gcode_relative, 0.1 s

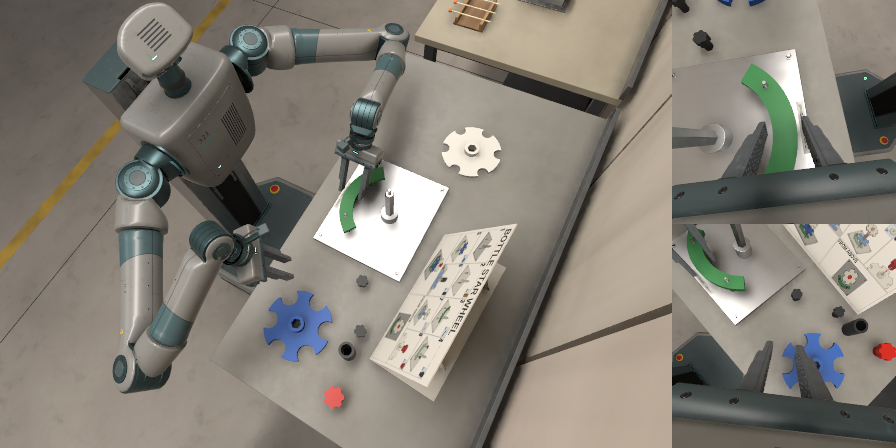R 460 -233 200, 29 25 -92, 64 -77 0, 36. L 460 89 63, -1 -45 -89, -100 2 0, 56. Base. Camera 834 -398 1204, -29 30 -91, 87 49 -12

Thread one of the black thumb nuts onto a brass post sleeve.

T2 G91 G1 X2.4 Y-4.4 Z13.0 A1.1 B0.2 C0.5 S55.9
